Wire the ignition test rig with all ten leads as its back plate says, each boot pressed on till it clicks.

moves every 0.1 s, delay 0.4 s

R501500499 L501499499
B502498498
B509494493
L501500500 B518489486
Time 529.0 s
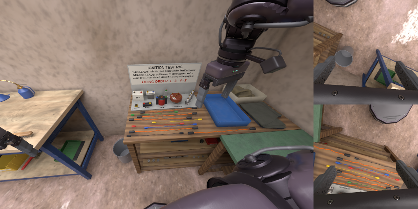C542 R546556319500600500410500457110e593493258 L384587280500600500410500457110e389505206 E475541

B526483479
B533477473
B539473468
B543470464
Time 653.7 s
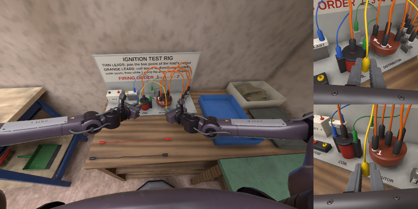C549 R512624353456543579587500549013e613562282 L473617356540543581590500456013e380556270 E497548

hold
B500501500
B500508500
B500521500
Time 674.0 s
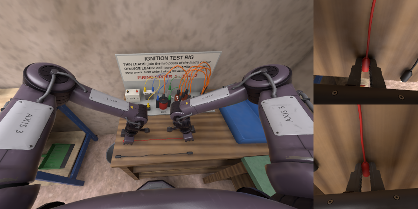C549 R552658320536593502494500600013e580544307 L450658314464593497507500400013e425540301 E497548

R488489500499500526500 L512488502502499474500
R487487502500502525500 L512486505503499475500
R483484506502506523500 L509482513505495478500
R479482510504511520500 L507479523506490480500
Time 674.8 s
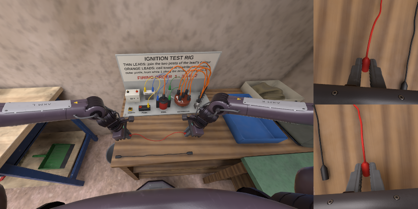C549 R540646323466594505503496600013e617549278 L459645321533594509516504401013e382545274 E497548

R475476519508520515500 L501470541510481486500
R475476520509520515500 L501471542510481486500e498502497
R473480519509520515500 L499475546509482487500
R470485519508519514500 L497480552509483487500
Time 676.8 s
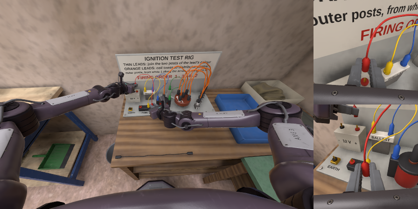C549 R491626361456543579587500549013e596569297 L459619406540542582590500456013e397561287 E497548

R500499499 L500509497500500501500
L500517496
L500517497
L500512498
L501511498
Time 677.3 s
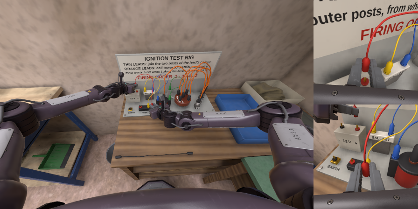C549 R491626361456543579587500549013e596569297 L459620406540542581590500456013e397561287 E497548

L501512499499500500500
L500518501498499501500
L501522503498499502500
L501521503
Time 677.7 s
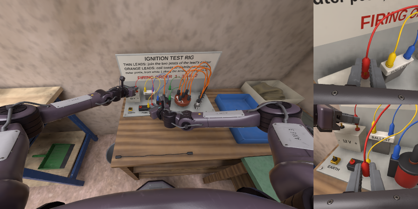C549 R490626361456543579587500549013e596569297 L460627405540542581590500456013e398565288 E497548

L500517503
L499507501497500501500
L499498500499500501500
L499496500
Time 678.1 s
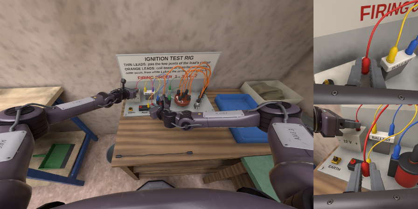C549 R490626363456542579587500549013e596569299 L460630407539542582590500456013e401568291 E497548

L500495500
hold
hold
L500495500501500500510
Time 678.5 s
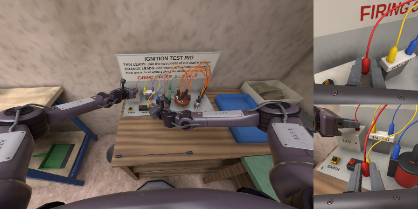C549 R490627362456543579587500549013e596569297 L459630405540542581590500456013e399566288 E497548

L500495500501500500509
hold
hold
L500500497
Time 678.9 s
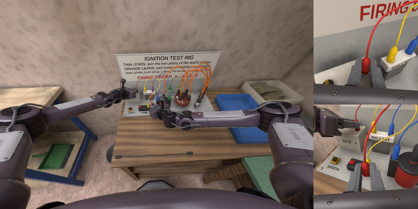C549 R490626361456543579587500549013e596569297 L460630404540543581590500456013e399566288 E497548

L498499493
R499500499 L494497487
R495501501 L486494475
R490502503 L479493463e471490475
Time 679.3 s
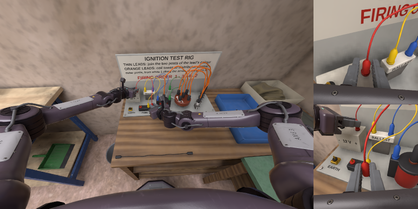C549 R490626361456543579587500549013e596569297 L459629405539542582590501456022e398566288 E497548

R483504505 L471493455e467487468
R478507507 L467494450
R476508509 L465495447
R476507510 L466495448
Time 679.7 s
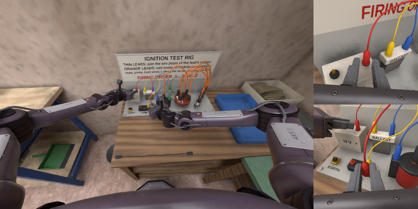C549 R488627362456543579587500549013e594570298 L454627394539543582590501456022e389563280 E497548

R478507512 L470496455
R480507516 L474497465
R483507520 L480498478
R486506522 L486499490
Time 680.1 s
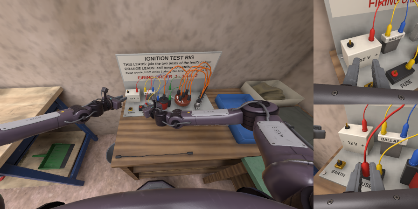C549 R478630367456543579587500549013e584573302 L439625372539542582590501457022e375558259 E497548

R490504517 L492500497
R495502510 L496500499
R499500503
L500498498
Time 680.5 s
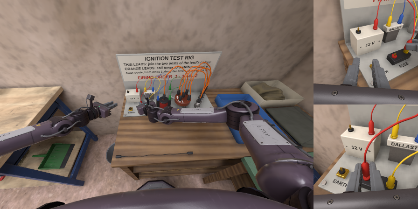C549 R469634376456543579587500549013e573576305 L429624362539542582590501456022e370556247 E497548

hold
hold
R501509498 L501499500
R501518496501500501500
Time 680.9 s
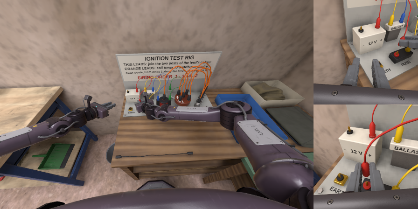C549 R468634378456543579587500549013e571577305 L428624361539542581590501456022e370556246 E497548

R500517496
R500513498
R501512499
R501513500499500500500
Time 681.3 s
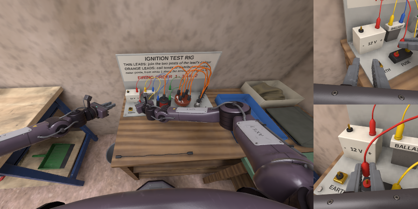C549 R468639378456542579587500549013e570579305 L428624362539542581590501456022e370556246 E497548

R500519500498500499500
R499522501497500498500
R499522501
R500518501
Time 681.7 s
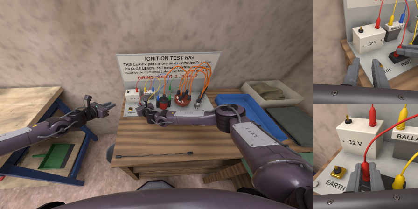C549 R467644378456542579587500549013e567581305 L428624362539542582590501456022e370556247 E497548

R500508500497499498500
R501499499499499499500
R501497498
hold
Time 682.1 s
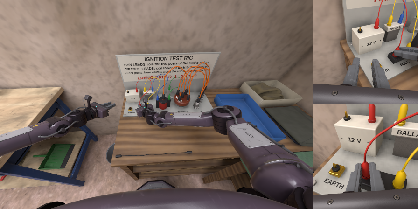C548 R467645380456541580588500548013e565583306 L427624363539542582590501456022e370557249 E497548

hold
hold
R500496499500500501510
R500496498500500501509
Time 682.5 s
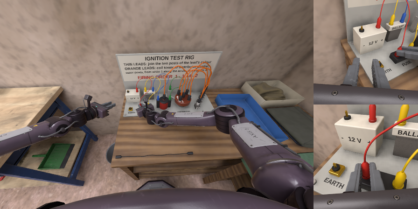C549 R468645377456542579587500549013e568581304 L428624362540543581590500456022e370556246 E497548

hold
hold
hold
R505499495
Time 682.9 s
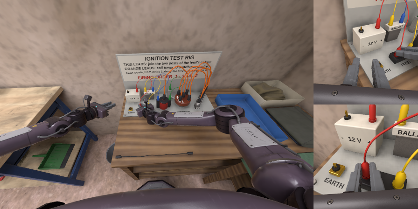C549 R468644377456542579587501549019e568581304 L428624362539542581590501456022e370556246 E497548

R508496488500499499500
R513487478498498496500
R517479469496495492500e528480500 L501499497
R521475465493492487500 L503500493498502503500
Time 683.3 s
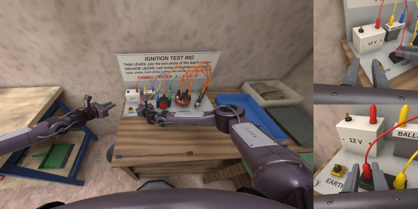C549 R468644377455542579587501549022e569581304 L428624362539542581590501456022e370556246 E497548

R525476464490490483500 L505502487495504507500
R531485464490489482500 L508505477492507512500
R535496464490489482500 L511507469490509516500
R536502464489489481500 L513508465488511518500
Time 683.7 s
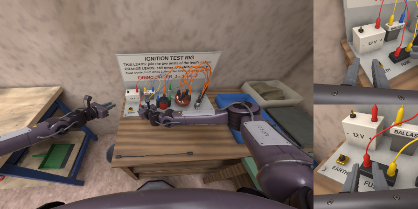C549 R475637365456552573583493555022e581574303 L428624361540544580589502455022e370556246 E497548

R537504465489489481500 L513508463487512519500
R538505466490489481500 L511508462487512520500
R538504465490489481500 L511508462487512520500e503492517
R538503465489490481500 L511508462487512520500e506489525
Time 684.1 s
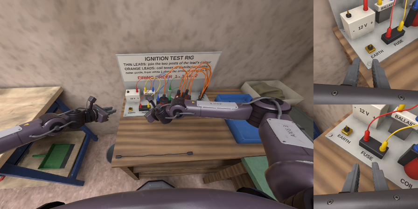C549 R489633349462573556569482570022e591566301 L432628349537564567581513443022e369554242 E497548

R538503465489490481500 L511507462486512520500e509490532
R539503464489489481500e498478503 L510507462486512520500e513491537
R539502464489489481500e495467505 L510506462487511520500e517489542
R539502465490489481500e490462506 L510506462487511520500e523487548
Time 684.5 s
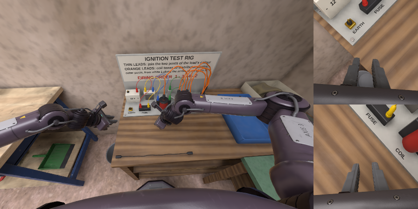C549 R505635334477589539550476583022e594560300 L437631332525585547563522426022e370550247 E497548

R539503465490489481500e487463505 L510507462486512519500e529487551
R537506467489490482500e482468506 L509509465487512519500e537483552
R534510470489490482500e476474508 L508512468488511519500e547479553
R532515473490490482500e470481510 L506515471488510519500e557481552
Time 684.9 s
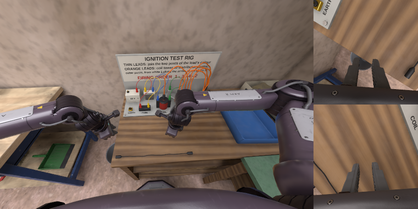C549 R521636319498597523528479594022e593547302 L441635315504597525542522412022e376546264 E497548

R529518475491490483500e464487511 L505518473488510518500e562486546
R525518478492491485500e464494511 L505518475489510516500e563491537
R521515481493493487500e471504509 L504516479490509514500e560494528
R515510486495495491500 L502510485493506510500e544497517
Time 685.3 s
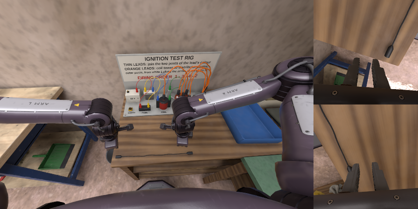C549 R536641306522597509508489599022e583536305 L444640301478597508520513403022e396538286 E497548

R508505492497497495500 L502505492497503505500e524498508
R502502496 L501502496e509499502
hold
hold
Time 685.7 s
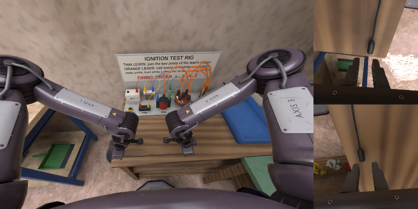C549 R546647298540592503496498600022e571535308 L445647293459591498506501400022e420534299 E497548

L500499499500500500500
hold
hold
hold
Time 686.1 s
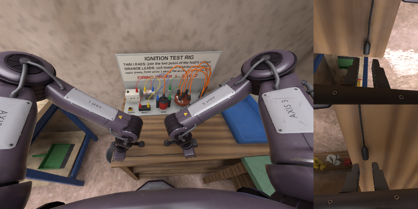C549 R546648297541591503495500600022e570536309 L445647292458591498505500400022e423534300 E497548

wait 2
R501509499500500499500 L499510499
R501518499500499499500 L498520499500501500500
R500520499 L498522499
R500517499 L499520499500501499500
R501514499 L499515498
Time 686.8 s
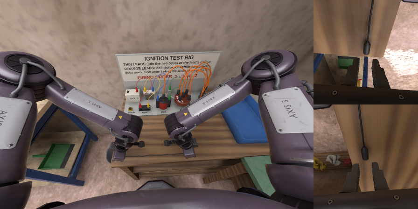C549 R546649297542591502495500600022e569537309 L445649292457590498505500400022e423535300 E497548

R500510499500500500500 L500510498
hold
R500501499 L500501499500500500500
hold
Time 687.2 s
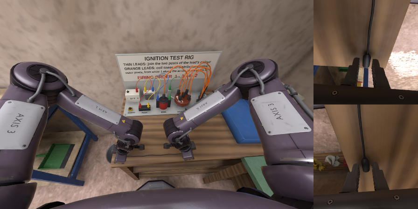C549 R547657297542591503494500600022e567543310 L444658292458591498504500400022e424542301 E497548

R500501499500500500478 L500502499500500500478
hold
hold
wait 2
L500502500
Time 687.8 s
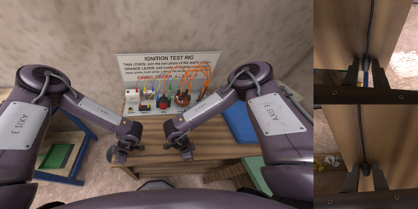C549 R547658298543590503494500600022e566544311 L444658292457590498504500400022e425542302 E497548

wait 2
R499498499500500504500 L501499500500500495500
R498495499499500510500 L502496500500500490500
R496490499499500517500 L504491499501500483500e447493479
R494487497499500522500e572494472 L507487498501500478500e426501465
